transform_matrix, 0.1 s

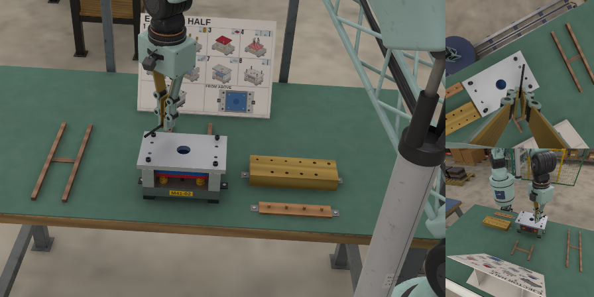R 686 485 180, 0 2 -100, 72 70 1, 5. Base. Camera -533 551 1069, 77 -14 -63, -14 -99 5
matrix: -0.696 0.718 0.000 0.686 0.718 0.696 0.015 0.485 0.011 0.010 -1.000 0.180; gripper: 0.005
base: 0.000 0.000 0.000

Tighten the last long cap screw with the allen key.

matrix: -0.560 0.828 -0.010 0.681 0.828 0.560 0.014 0.450 0.017 0.000 -1.000 0.181; gripper: 0.000
